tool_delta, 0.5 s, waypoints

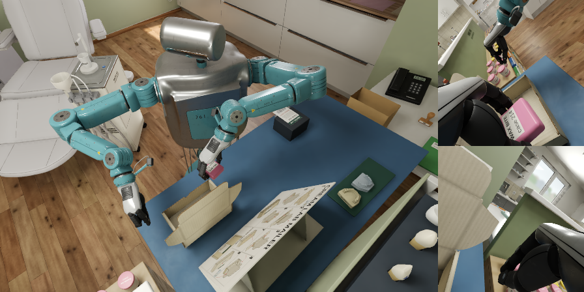R -276 757 316, 24 93 -29, 17 -34 -93, 0, tips 14 39 125, 18 50 125, 6 43 73. L -68 718 489, 1 100 1, 67 -1 74, 51, tips 16 -14 125, 21 -80 125, 4 -80 125. Base. Camera 898, -5 77 63, 100 6 0

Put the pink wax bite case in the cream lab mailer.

R500499501500500500500t500504500i499502500m500500499 L533402509501500516485t500484498i500511498m501506499 B500499500
